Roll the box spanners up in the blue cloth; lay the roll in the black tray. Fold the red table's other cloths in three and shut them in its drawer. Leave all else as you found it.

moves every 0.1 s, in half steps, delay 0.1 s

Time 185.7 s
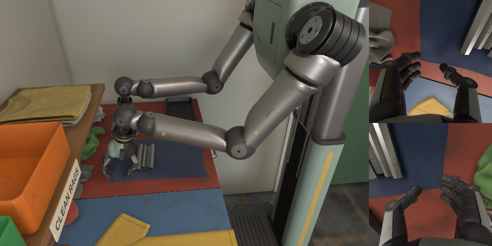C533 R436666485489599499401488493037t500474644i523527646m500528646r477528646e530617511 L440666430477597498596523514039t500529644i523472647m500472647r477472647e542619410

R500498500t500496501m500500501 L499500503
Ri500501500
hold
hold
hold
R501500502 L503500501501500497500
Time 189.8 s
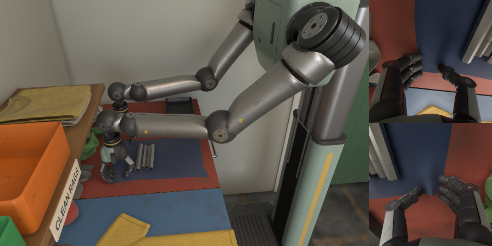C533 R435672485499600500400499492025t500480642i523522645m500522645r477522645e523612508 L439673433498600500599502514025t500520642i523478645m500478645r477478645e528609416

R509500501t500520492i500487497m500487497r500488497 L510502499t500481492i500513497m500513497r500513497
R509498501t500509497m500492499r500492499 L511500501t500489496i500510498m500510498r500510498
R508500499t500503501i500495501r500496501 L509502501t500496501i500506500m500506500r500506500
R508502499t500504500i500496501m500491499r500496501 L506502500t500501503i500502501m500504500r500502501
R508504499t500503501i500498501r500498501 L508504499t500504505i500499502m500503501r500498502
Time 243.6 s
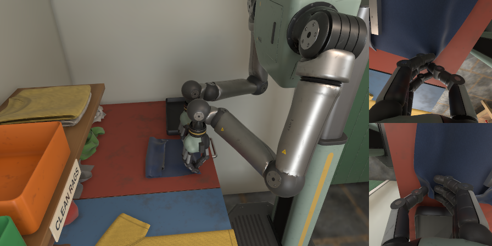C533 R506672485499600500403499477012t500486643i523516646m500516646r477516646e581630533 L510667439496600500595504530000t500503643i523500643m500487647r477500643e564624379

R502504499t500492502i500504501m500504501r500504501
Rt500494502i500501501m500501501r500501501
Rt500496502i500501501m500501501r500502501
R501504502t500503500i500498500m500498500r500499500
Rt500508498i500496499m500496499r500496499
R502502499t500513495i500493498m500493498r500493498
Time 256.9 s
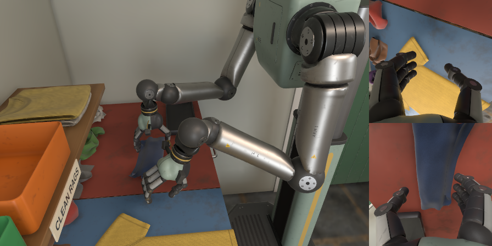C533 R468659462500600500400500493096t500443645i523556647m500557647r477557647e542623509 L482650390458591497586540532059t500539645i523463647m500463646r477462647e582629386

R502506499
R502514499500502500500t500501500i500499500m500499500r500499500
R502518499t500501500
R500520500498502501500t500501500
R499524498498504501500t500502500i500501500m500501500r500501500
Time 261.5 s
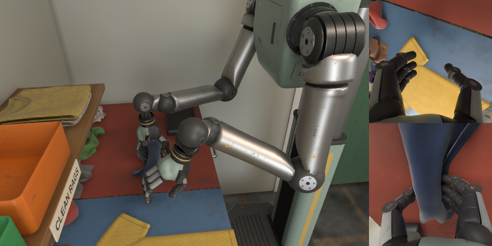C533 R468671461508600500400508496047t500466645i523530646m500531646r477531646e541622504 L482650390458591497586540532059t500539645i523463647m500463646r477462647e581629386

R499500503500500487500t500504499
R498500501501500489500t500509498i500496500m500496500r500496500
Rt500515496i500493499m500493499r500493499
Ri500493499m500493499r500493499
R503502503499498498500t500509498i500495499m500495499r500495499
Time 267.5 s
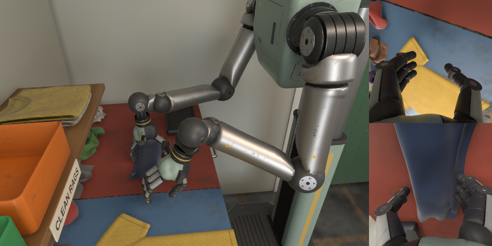C533 R465670461509600500400509496099t500444645i523561646m500561646r477561645e539620503 L482650390458591497586540532059t500539645i523463647m500463647r477462647e581629386

Ri500500501m500499500r500495501
Ri500498501m500498501r500494501
Ri500497501m500497501r500494501
Ri500497501m500496501
Ri500496501m500496501r500497501
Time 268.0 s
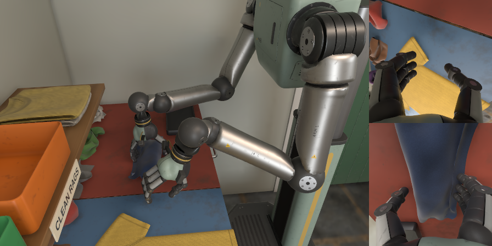C533 R465670461508600500400508496098t500443645i523560647m500559647r477556646e539620503 L482650390458591497586540532059t500539645i523463647m500463646r477462647e581629386

Ri500495500m500495500
Ri500495500
Ri500495500m500495500r500498500
Ri500496500
hold
Ri500497501m500498501
Rr500498501
Rm500499501
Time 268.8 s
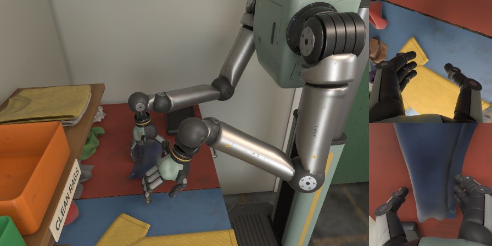C533 R465670461508600500400508496094t500443645i523555647m500555647r477555646e539620503 L482650390458591497586540532059t500539645i523463647m500463646r477462647e582629386

R505504503500502500500
R505502503501502504500i500499500
R506502504501500508500t500503500i500498500m500498500r500498500
R506502504t500504500m500499500r500499500
R505500503499500503500t500501500i500500499m500501500r500501500
R504500501499500503500t500503500i500497500m500498500r500498500
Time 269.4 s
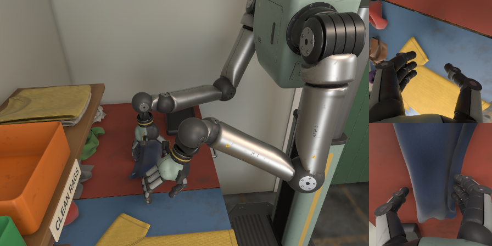C533 R465671461504600501400504496092t500444645i523553647m500554647r477554647e541622505 L482650390458591497586540532059t500539645i523463647m500463646r477462647e582629386

R504500501t500504500i500495500m500496500r500496500
R504500501501500504500r500497499
R504500501i500495500m500496500r500496500
R505502503t500503500i500496500m500496500r500496500
R505502503i500495500m500496500r500495500
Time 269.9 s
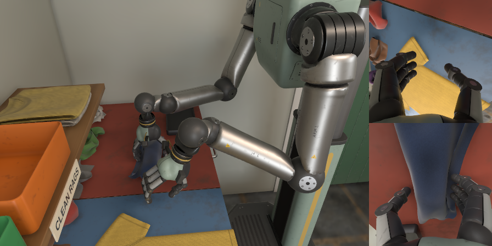C533 R466671461501600501400501496085t500448645i523549647m500551647r477551647e542623506 L482650390458591497586540532059t500539645i523463647m500463646r477462647e582629386

R505504503t500503500i500495500m500496500
R505504503t500503500m500496500r500495500
Rt500503500m500495500r500496500
Rt500503500
Rt500503500
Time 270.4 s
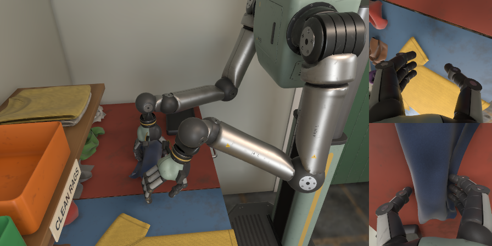C533 R466671461500600501400500496077t500452645i523545646m500546647r477545647e543623507 L482650390458591497586540532059t500539645i523463647m500463646r477462647e582629386

R505504503499500498500t500501500m500499500
Rt500507500i500494500m500495500r500495500
Rt500501500i500498500m500498500r500499500
Rt500504500i500497500m500495500r500497500
R507504502t500505500i500497500m500497500r500497500
R509504501t500511499i500494500m500494500r500494500
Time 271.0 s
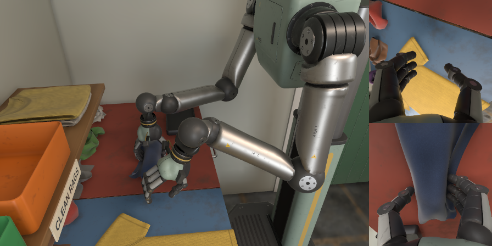C533 R466671461500600500400500496069t500456645i523542646m500543646r477543646e543623507 L482650390458591497586540532059t500539645i523463647m500463646r477462647e581629386

R509504501t500502500i500497500m500497500r500497500
R509504503t500503500i500495500m500495500r500495500
R509504503t500501500i500499500m500499500r500499500
R511504503t500510499i500495500m500495500r500495500
Rt500519496i500491499m500491499r500491499
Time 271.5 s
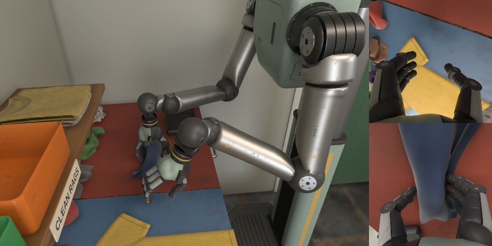C533 R468671461500600500400500496059t500463645i523539646m500540646r477539646e544624507 L482650390458591497586540532059t500539645i523463647m500463646r477462647e581629386

R509506501t500523495i500488499m500487499r500487499
Rt500520495i500487499m500487499r500487499
R505504503t500513497
R503504503499500498500t500507499i500492500m500492500r500492500
Rt500504500i500494500m500494500r500493500
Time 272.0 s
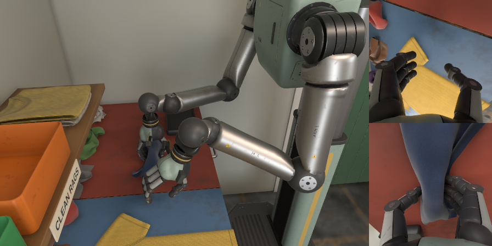C533 R469671461500600500400500496040t500475643i523532646m500533646r477533646e545624507 L482650390458591497586540532059t500539645i523463647m500463646r477462647e581629386

Rt500503500i500495500m500496500r500495500
R505506503t500502500i500496500
Rt500502500i500497500m500497500r500496500
Rt500501500i500498500m500498500r500497500
R501504502501498502500t500501500
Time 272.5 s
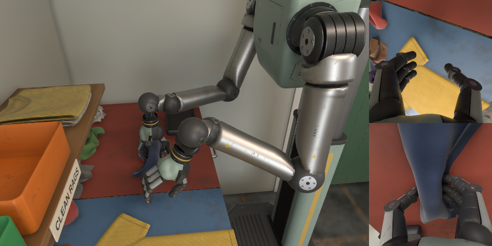C533 R468671461500600500400500496043t500471645i523532647m500532647r477533647e545624508 L482650390458591497586540532059t500539645i523463647m500463646r477462647e581629386

R499502503500498506500
R497500503499500511500t500500499i500499500m500499500r500499500
R494500502499500511500t500499500
R497500503499500511500t500497500i500501500m500501500r500501500
R501500502500500513500m500499500r500499500
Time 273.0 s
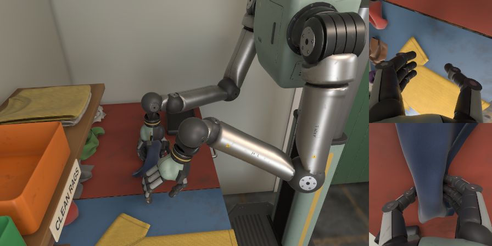C533 R467671461493600500400493496048t500467645i523532647m500533647r477532647e546625510 L482650390458591497586540532059t500539645i523463647m500463646r477462647e581629386

R503500503499500515500
R503500503498500513500t500501500i500499500
R503502503500500513500t500504499i500498499m500498499r500498499
R505502503500500513500t500508499i500495499m500496499r500496499
R505502503500500513500t500514497i500493499m500493499r500493499
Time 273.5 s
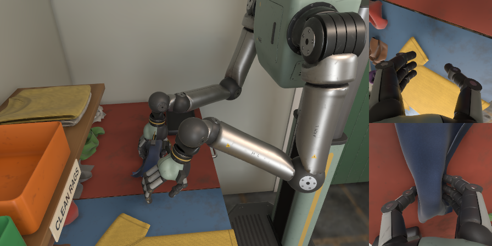C533 R468670461482598499402482496047t500467645i523531646m500531646r477531647e548626515 L482650390458591497586540532059t500539645i523463647m500463646r477462647e581629386

R505500503500500513500t500518496i500491499m500491499r500491499
Rt500516497
R503502501499500504500t500513497i500493499m500493499
Rt500509498i500495499r500494499
Rt500504500i500497500m500497500r500496500
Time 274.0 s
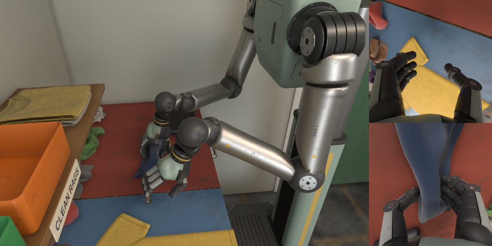C533 R468669461475597499403475496040t500471644i523529646m500529646r477529647e550627520 L482650390458591497586540532059t500539645i523463647m500463647r477462647e581629386

hold
Rt500503500i500498500m500498500r500497500
Rt500503500i500498500
Rt500502500
Ri500499500m500499500r500498499
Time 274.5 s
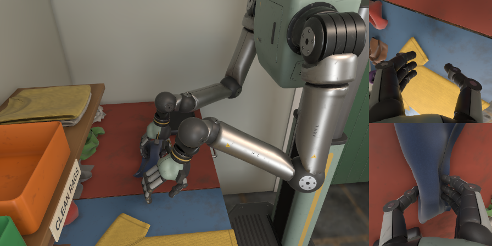C533 R468669461474597499403474496042t500469645i523529646m500529647r477530647e550627520 L482650390458591497586540532059t500539645i523463647m500463646r477462647e581629386

Rt500502500
hold
Rt500502500
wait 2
R501506502501500497500t500501500i500499500m500499500r500499500
R499504503501500496500
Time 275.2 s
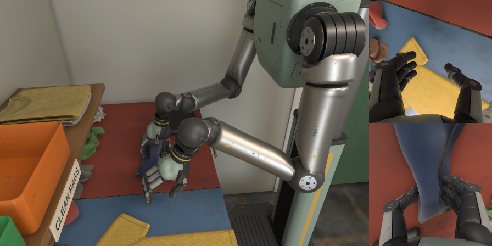C533 R468669461475597499403475496043t500469645i523529647m500529647r477530646e550627520 L482650390458591497586540532059t500539645i523463647m500463646r477462647e581629386

R497504503501498491500t500497500i500503500m500503500r500503500
R494506502500500487500t500500499i500501500m500501500r500501500
R494506502502500487500t500497500i500503500m500504500r500503500
R496506501502500487500t500499500i500501500m500502500r500501500
R496506501500500487500t500496500i500505500m500505500r500504500
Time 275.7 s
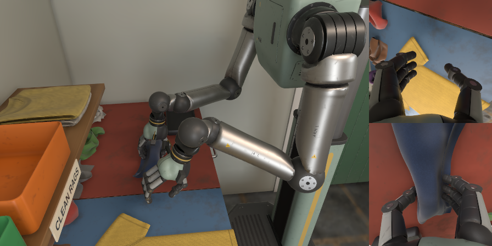C533 R467670461483599500402483496048t500466645i523532647m500532647r477531647e548626515 L482650390458591497586540532059t500539645i523463647m500463646r477462647e581629386

R497504503499500485500t500497500i500503500m500501500r500501500
R497504503501500485500t500494500i500505500m500503500r500504500
R498504501502500487500t500496500i500501500m500500499r500501500
R498504501500500487500t500493500i500503500m500503500r500504500
R498504501499500485500t500492500m500504500r500504500
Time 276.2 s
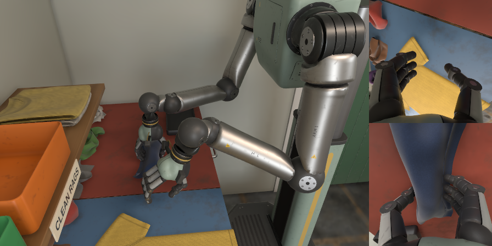C533 R466671461496600500400496496055t500463645i523537647m500535647r477535647e544624508 L482650390458591497586540532059t500539645i523463647m500463646r477462647e581629386

R498504501501500489500t500494500i500503500r500504500
Rt500499500m500504500r500504500
Rt500502500i500504500r500504500
Ri500504501m500504501
Rm500504501r500503501
Ri500504501r500503501
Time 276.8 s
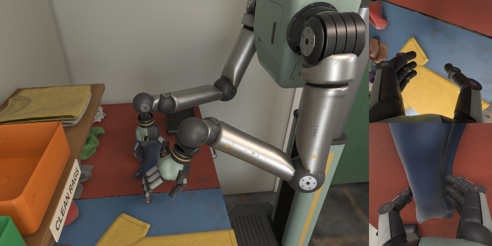C533 R466671461503600500400503496062t500458645i523538646m500538646r477539646e542622505 L482650390458591497586540532059t500539645i523463647m500463646r477462647e581629386

Ri500504501m500504501r500503501
R501506502t500499500i500506500m500506500r500505500
R499506503499500496500t500500501i500505500m500505500r500503500
R496506501t500497500i500508500m500508500r500507500
R496506501501500496500t500499500i500505500m500505500r500504500
R496506501501500496500t500496500i500507501m500508501r500508501
R496506501t500499500i500504501m500505501r500505501
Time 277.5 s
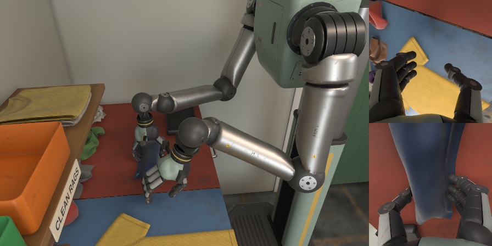C533 R465671460504600500400504496069t500457645i523544646m500544646r477543646e541621504 L482650390458591497586540532059t500539645i523463647m500463646r477462647e581629386

R497506503t500496500i500508500m500508500r500508500
R495506504t500498500i500505500m500505500r500505500
R495506504t500494500i500508500m500508500r500508500
R495506504t500496500i500505500m500505500r500505500
R497506503t500495500i500508500m500507500r500508500
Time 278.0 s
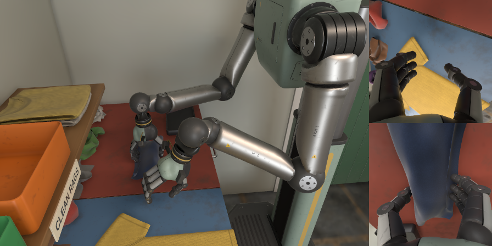C533 R463671460504600500400504496078t500453645i523549647m500549647r477549647e539621504 L482650390458591497586540532059t500539645i523463647m500463646r477462647e581629386

R497506503i500505500r500505500
R496506501t500495500i500508499m500508499r500508499
R496506501t500495500i500505499m500505499r500505499
R495506504t500493500i500508499m500507499r500507499
R495506504t500495500i500504500m500504500r500504500
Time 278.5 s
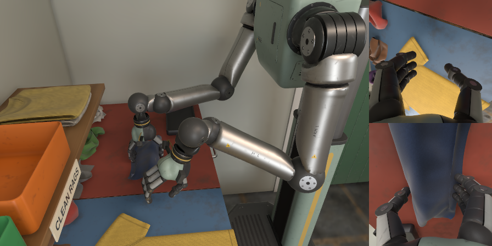C533 R462671460504600500400504496093t500446645i523557646m500557646r477557646e538620503 L482650390458591497586540532059t500539645i523463647m500463646r477462647e581629386

R497504503t500496500i500506500m500506500r500506500
R496504501t500497500i500503500m500503500r500503500
R496504501t500496500i500506500m500505500r500505500
R496504501t500494500i500507500m500506500r500506500
R497504503m500506500
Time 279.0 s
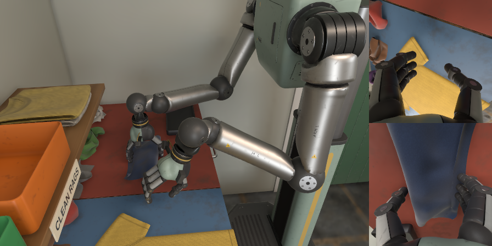C533 R461671460504600500400504496103t500441645i523562646m500562646r477563646e537619503 L482650390458591497586540532059t500539645i523463647m500463646r477462647e581629386

Rr500503500
Ri500501500m500501500r500500501
Ri500499500m500499500r500498500
Ri500498500m500498500r500497500
Ri500497500m500497500r500496500
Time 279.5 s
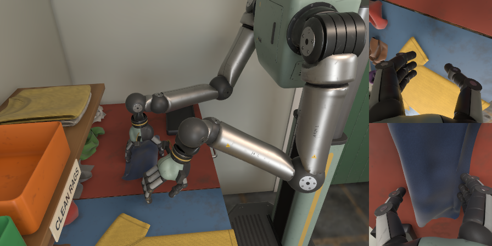C533 R460671460504600500400504495113t500436645i523567646m500567646r477567646e537619502 L482650390458591497586540532059t500539645i523463647m500463646r477462647e581629386

Ri500496501m500496501r500496501
Ri500496501m500496501r500496501
Ri500496501m500496501r500495501
Ri500496501m500496501
Ri500496501m500496501r500496501
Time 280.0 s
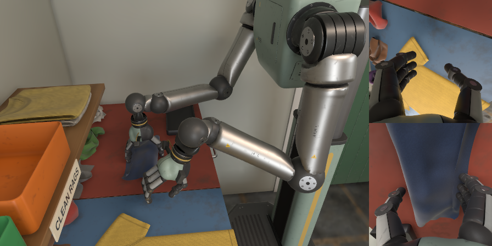C533 R460671460504600500400504495111t500436645i523565646m500564646r477564646e537619502 L482650390458591497586540532059t500539645i523463647m500463646r477462647e581629386

Ri500496501m500496501r500496501
Ri500496501m500496501
Ri500496501m500496501
Rr500497501
hold
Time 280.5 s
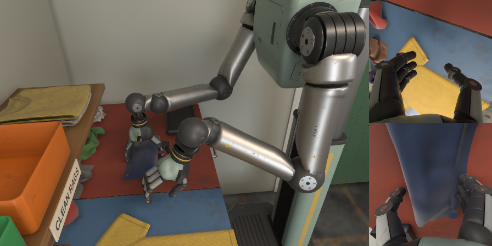C533 R460671460504600500400504495108t500436645i523562647m500562647r477562647e537619502 L482650390458591497586540532059t500539645i523463647m500463646r477462647e581629386

hold
Ri500496500
Ri500499500m500499500r500499500
R504502505501502502500t500503500i500498500m500498500r500498500
R504498505500502506500t500501500m500499500r500499500
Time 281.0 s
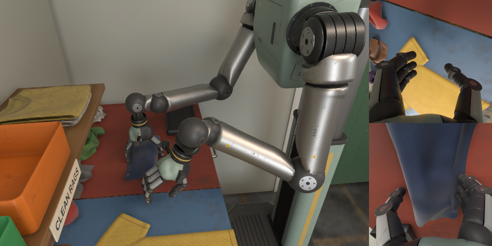C533 R460671460503600500400503496107t500437645i523561647m500561647r477561647e537620503 L482650390458591497586540532059t500539645i523463647m500463646r477462647e581629386

R503496503t500501500i500499500
R505494503t500507501i500496501m500496501r500496501
R507496502500500500500t500501500i500499500m500498500r500499500
R507498502t500503500i500496500m500496500r500496500
R507500502t500502499i500497499m500497499r500497499
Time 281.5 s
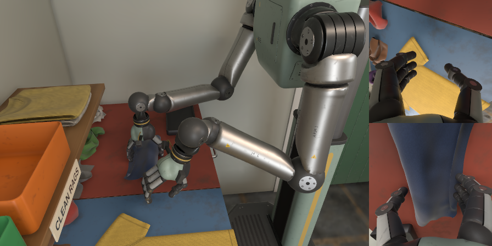C533 R461671460501600500400501496100t500441646i523558647m500558647r477559647e539621504 L482650390458591497586540532059t500539645i523463647m500463646r477462647e582629386

R507500502i500496500m500496500r500496500
R509498501t500502500i500495500m500496500r500496500
R509498501t500504500i500495500m500495500r500495500
R509500501t500504500i500495500m500495500
R507500502t500505500i500495500m500495500r500495500
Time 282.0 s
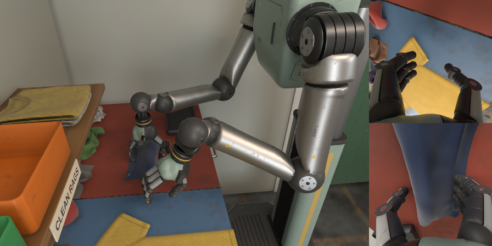C533 R462671461501600500400501496091t500444645i523552647m500552647r477552647e540621505 L482650390458591497586540532059t500539645i523463647m500463647r477462647e582629386

R507500502t500507500i500495500m500495500r500495500
R507500502t500509500i500495500m500495500r500495500
R509500501t500509500i500495500m500495500r500495500
R509500501t500508500i500495500m500495500r500495500
R509502501t500506500i500495500m500495500r500495500
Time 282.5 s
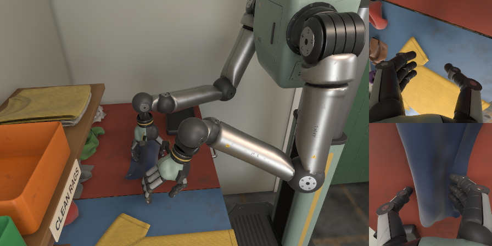C533 R464671461501600500400501496074t500453645i523545647m500545647r477546647e541622505 L482650390458591497586540532059t500539645i523463647m500463646r477462647e582629386

R509504501t500507500i500495500m500495500r500495500
R509504501i500495500m500495500r500495500
R508504504499500498500i500495500m500495500r500495500
R506504504t500501499i500499500m500499500r500499500
Rt500507499i500496500m500496500r500496500
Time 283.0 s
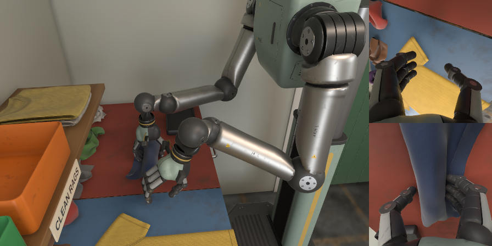C533 R465671461501600500400501496062t500461645i523539646m500540646r477541646e543623506 L482650390458591497586540532059t500539645i523463647m500463647r477462647e582629386

Rt500501500i500498500m500498500r500498500
Rt500503500
Rt500498500i500498500m500498500r500497500
Rm500497500r500496500
Ri500497500
Rt500501500i500499500m500498500r500498500
Rt500504500i500496500m500496500r500497500
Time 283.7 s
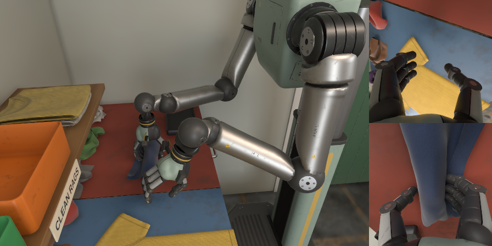C533 R465671461500600500400500496058t500462645i523538646m500538646r477538646e543623506 L482650390458591497586540532059t500539645i523463647m500463646r477462647e581629386

Rt500508500i500493500m500493500r500494500
Rt500510500i500490500m500490500r500490500
Rt500512500i500488500m500488500r500488500
Rt500512500i500488500m500488500r500488500
Rt500499500i500488500m500488500r500488500
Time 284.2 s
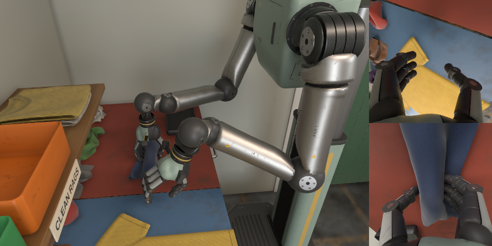C533 R465671461500600500400500496045t500469645i523532647m500532646r477532646e543623506 L482650390458591497586540532059t500539645i523463647m500463646r477462647e581629386

Rt500502499i500499500m500499500r500499500
Rt500512497i500495499m500495499r500496499
R503506503501500497500t500521495i500493498m500494498r500493498
Rt500521495i500492498m500493498
Rm500492498r500492498
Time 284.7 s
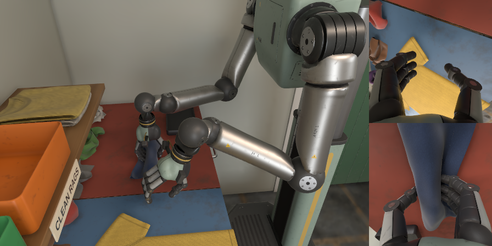C533 R466671461501600500400501496039t500470646i523527647m500526647r477527647e543623506 L482650390458591497586540532059t500539645i523463647m500463646r477462647e581629386

Rt500520494i500491498r500491498
Rt500521494m500491498
Rt500522493i500490498r500490498
Rt500523493i500489498m500490498
Rt500520494i500491498m500492498r500491498
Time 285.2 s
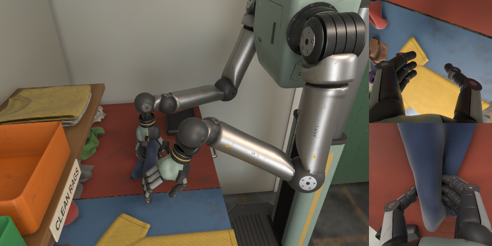C533 R466671461501600500400501496039t500470646i523528646m500527646r477527646e542623506 L482650390458591497586540532059t500539645i523463647m500463646r477462647e581629386

R501504502501500496500t500512497i500495499m500495499r500495499
R499504503t500501499i500502500m500502500r500502500
R499504503501500496500t500500499i500501500r500501500
R499504503t500498499i500504500m500504500r500504500
R497504503499500496500i500504501m500504501
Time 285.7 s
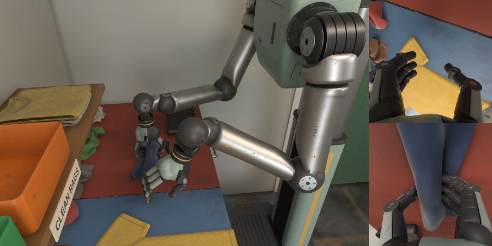C533 R465671461503600500400503496042t500468645i523528646m500528646r477528646e541622505 L482650390458591497586540532059t500539645i523463647m500463646r477462647e581629386

R497504503t500497500i500507501m500507501r500507501
R496504501
R494504502t500496500i500510501m500509501r500509501
R494504502
R495504504t500496499i500510500m500510500r500510500
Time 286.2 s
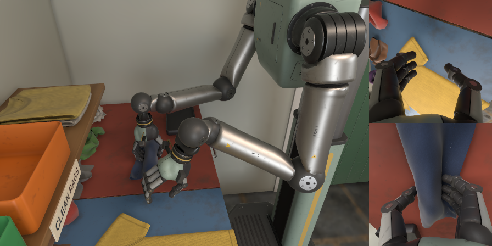C533 R464671460504600500400504496053t500463645i523534647m500534647r477534646e540621504 L482650390458591497586540532059t500539645i523463647m500463646r477462647e581629386

R495504504
R493504504t500495499i500510500m500510500r500510500
R494504502
R494504502t500493500i500510500m500510500r500510500
Rt500497500i500507500r500507500
